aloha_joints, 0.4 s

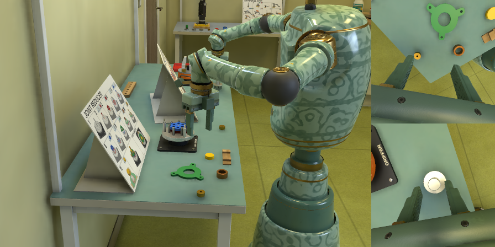R joints 76 77 -93 60 -124 78 -119, 385 -718 913, -4 -31 -95, -100 8 1, 40. L joints 83 70 -81 120 120 -109 40, 398 322 1014, 1 0 -100, -71 -70 0, 65. Torso joints 368. Base. Camera 307 1572 1538, 10 -92 -37, -99 -11 2
[1.452, 1.216, -1.406, 2.093, 2.095, -1.905, 0.691, 0.59, 1.320, 1.344, -1.626, 1.039, -2.157, 1.355, -2.068, 0.36, 0.368, 0.000, 0.000, 0.000]

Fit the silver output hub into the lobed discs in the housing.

[1.452, 1.216, -1.406, 2.093, 2.095, -1.905, 0.690, 0.59, 1.231, 1.313, -1.627, 0.994, -2.081, 1.221, -2.096, 0.36, 0.368, 0.000, 0.000, 0.000]
